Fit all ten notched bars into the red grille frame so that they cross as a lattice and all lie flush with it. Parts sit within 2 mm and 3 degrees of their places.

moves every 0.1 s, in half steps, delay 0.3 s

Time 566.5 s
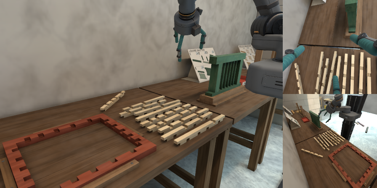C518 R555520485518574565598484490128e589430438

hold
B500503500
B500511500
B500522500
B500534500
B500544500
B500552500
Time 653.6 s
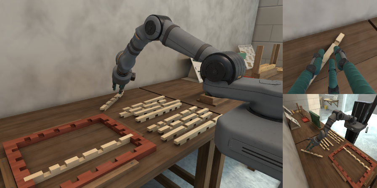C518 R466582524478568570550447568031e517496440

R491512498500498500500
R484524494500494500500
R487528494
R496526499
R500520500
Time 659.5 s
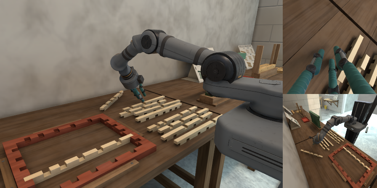C518 R501592517536577552567440544031e514508443

R500490500
R500478500
R498462499
R498452499500498500500
R500456497500494500500
R500464497500490497500
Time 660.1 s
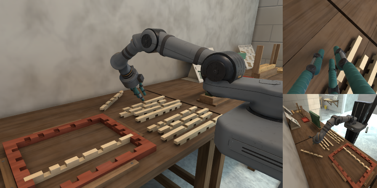C518 R501589517536577552567440544031e514507443

R497472497498478496500
R493478496498466496500
R491482495500452494500
R488486492499442492500
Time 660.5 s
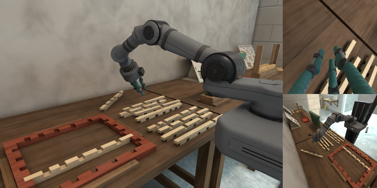C518 R501580517534577553564439547031e516499441

R487492491501432490500
R484496491501428490500
R485500490501430490500
R485500490501436490500
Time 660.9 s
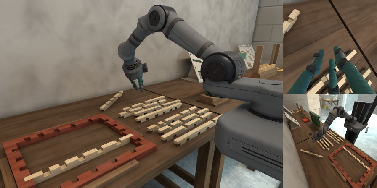C518 R499576516518576562542437565031e521486437

R485502490502440491500e547474519
R485502490502442494500
R488502492502442494500
R485500493504440495500
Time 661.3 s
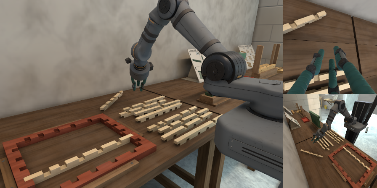C518 R495575514491575566500434575031e530477436

R482498490505436497500
R485498490505440497500
R488498492504452498500
R487498494503460500500
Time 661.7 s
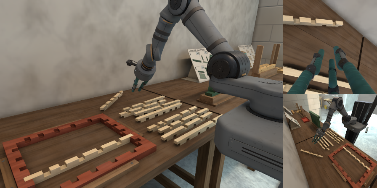C518 R493576511468574559465433565031e541474442

R487496494503464500500
R488496495504464501500
R488498492506462502500
R488500490504458501500
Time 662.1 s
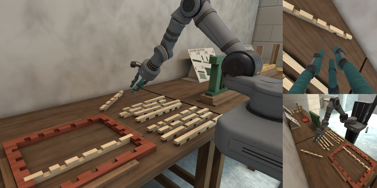C518 R491576509451574547442433545031e553475449

R486500488504456501500
R485502487504450501500e496506533
R486500486507438501500
R484502481510428501500
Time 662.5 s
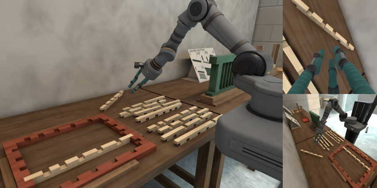C518 R489575508441572535431432525031e560478453

R487502484512424502500
R490504487512424502500
R490510487510430503500
R492516488509438505500
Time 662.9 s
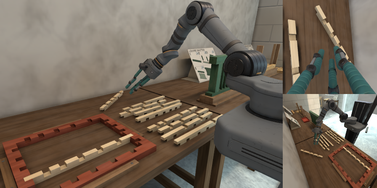C518 R486576505431571511428431490031e561482461

R494518492506450505500
R495520493505464504500
R494522495505476504500
R497520497503486503500
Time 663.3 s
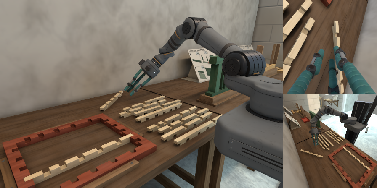C518 R484577502432570480445433451031e559497471

R500518500
R500512500
hold
hold
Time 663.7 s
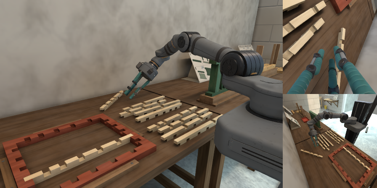C518 R483582501436570468458433439031e556510475

R499500502
hold
hold
R500494500
